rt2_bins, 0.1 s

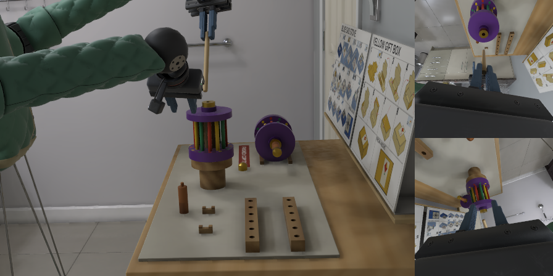R 629 -348 256, 13 72 -69, -97 23 7, 34. L 698 -149 398, -10 -54 -84, 93 -36 13, 10. Camera 646 -1591 509, 2 97 -26, 100 -4 -5

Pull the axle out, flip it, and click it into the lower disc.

0 127 126 123 114 130 127 176 127 125 129 143 125 128 255
